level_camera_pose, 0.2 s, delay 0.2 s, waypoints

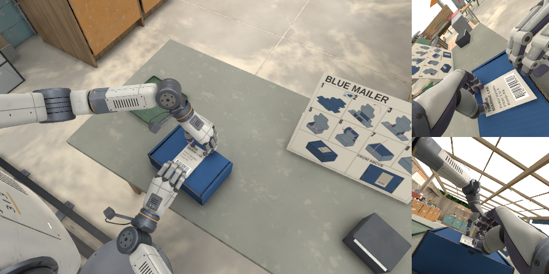R -112 751 334, 33 45 83, 31 -88 35, 29, tips 15 25 124, 21 69 125, 4 69 125, -13 70 122, -27 71 110. L -27 780 428, 0 100 0, -85 0 52, 34, tips 15 -22 124, 21 -72 126, 4 -71 125, -12 -72 121, -27 -74 109. Base. Camera 1656, -1 86 52, 100 1 0
R472688333533545583531412535029t500500500i500500500m500500500r500500500l500500500 L493695357500600500415500552034t500500500i500500500m500500500r500500500l500500500 B500500500

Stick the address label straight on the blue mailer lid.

R483687329534545583532412535034t500497500i500502500m500502500r500502500l500502500 L493697358498600501414497551032i499506500 B500499500
